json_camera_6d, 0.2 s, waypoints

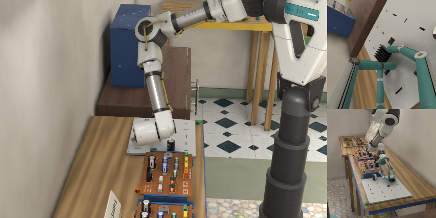R -65 91 2014, -2 3 100, -1 100 -3, 37, tips 0 30 179, 21 7 202, -22 8 202. Base. Camera 1033, 2 -89 -45
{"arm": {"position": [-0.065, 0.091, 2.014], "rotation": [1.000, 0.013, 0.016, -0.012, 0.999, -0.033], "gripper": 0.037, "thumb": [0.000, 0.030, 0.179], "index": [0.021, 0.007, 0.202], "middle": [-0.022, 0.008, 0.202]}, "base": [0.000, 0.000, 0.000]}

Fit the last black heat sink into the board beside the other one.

{"arm": {"position": [-0.064, 0.068, 1.976], "rotation": [0.990, -0.138, -0.014, 0.135, 0.984, -0.120], "gripper": 0.022, "thumb": [0.000, 0.030, 0.179], "index": [0.002, 0.004, 0.197], "middle": [-0.003, 0.006, 0.198]}, "base": [0.000, 0.000, 0.000]}
